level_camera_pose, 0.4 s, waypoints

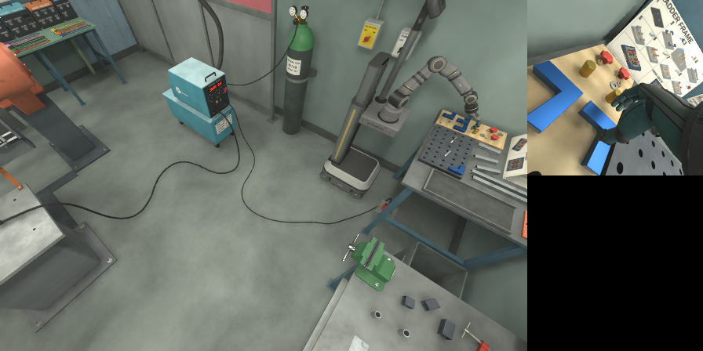R 1390 1085 1139, 0 100 -1, 78 0 -63, 48, tips 13 9 105, 18 69 106, 4 70 106. Base. Camera 1325, -1 83 56, 100 2 0
R847771535500600499578500437048t500500500i500500500m500500500 B500500500

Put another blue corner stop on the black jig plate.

R848771536500600500578500437049t500499500i501501500
